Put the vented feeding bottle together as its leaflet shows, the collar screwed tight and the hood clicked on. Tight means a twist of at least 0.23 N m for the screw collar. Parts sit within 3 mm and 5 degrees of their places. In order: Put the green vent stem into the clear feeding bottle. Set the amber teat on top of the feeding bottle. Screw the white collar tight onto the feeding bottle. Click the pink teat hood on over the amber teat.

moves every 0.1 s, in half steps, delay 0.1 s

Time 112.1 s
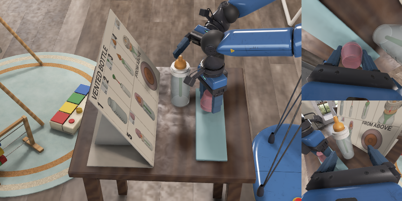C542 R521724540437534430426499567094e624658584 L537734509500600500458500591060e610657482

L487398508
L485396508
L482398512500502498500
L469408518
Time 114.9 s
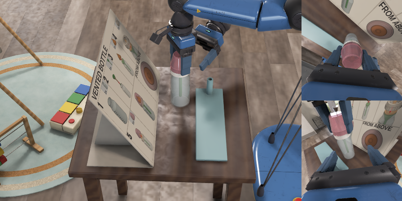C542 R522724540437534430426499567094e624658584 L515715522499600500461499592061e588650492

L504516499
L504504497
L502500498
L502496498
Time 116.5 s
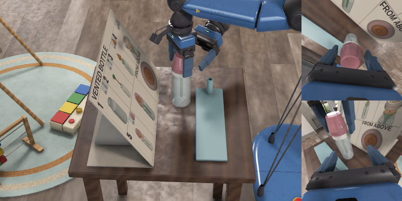C542 R521724540437534430426499567094e624658584 L515715522500600500461500592082e589650492

L500480500
L500462498
L501436496
L501426480
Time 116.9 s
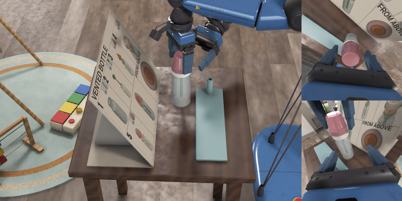C542 R521724540437534430426500567094e624658584 L515706522500600500461500592082e589650492

L497446445
L493472416
L493488402
L493496400
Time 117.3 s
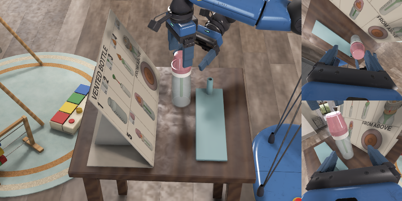C542 R521724540437534430426500567094e624658584 L514698508500600500461500592082e590651486

L492496404
L495496419
L497498443
L498500467
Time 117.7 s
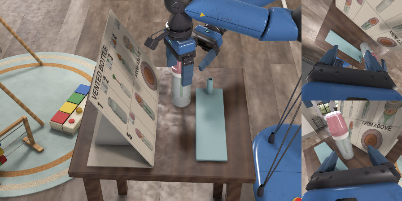C542 R521724540437534430426499567094e624658584 L512697489500600500461500592082e591652480

L498500486
hold
hold
hold
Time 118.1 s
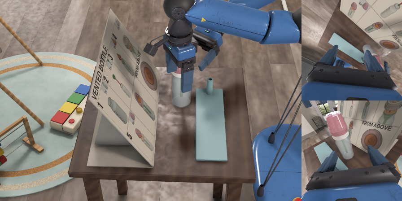C542 R521724540437534430426499567094e624658584 L512697486500600500461500592082e590652480

hold
hold
hold
hold
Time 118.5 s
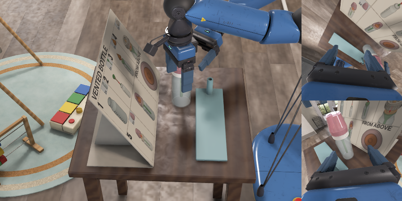C542 R521724540437534430426499567094e624658584 L512697486500600500461500592082e590652480

hold
hold
hold
hold
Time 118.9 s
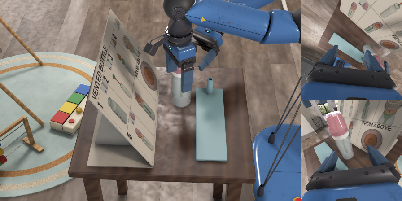C542 R521724540437534430426499567094e624658584 L512697486500600500461500592082e590652480

done
